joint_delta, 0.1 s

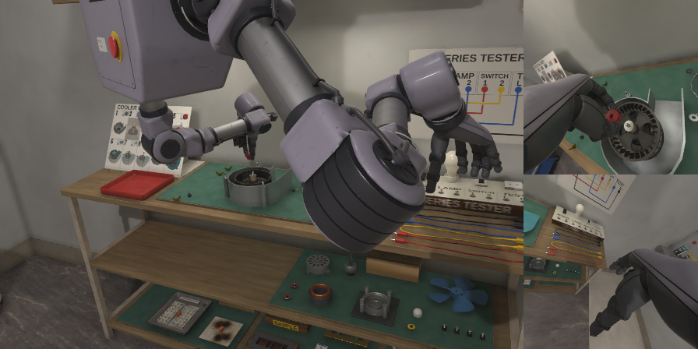R joints -24 56 140 26 -69 42, 380 -360 334, 0 0 -100, 100 0 0, 96, tips 15 -12 123, 26 105 124, 5 106 125, -16 106 122, -40 102 103. L joints 1 9 93 -27 -82 73, 433 422 164, 1 0 -100, -32 -95 0, 21, tips 15 -30 124, 22 -65 125, 5 -66 125, -12 -43 56, -28 -40 51. Torso joints 650. Base. Camera -295 -772 667, 50 78 -38, 82 -56 -8

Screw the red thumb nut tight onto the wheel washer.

R501499500500499499500t500500500i500500500m500500500r500500500l500500500 L526487464474458574485t501486496i499507498m500509497r500501500l500500500 B500500500
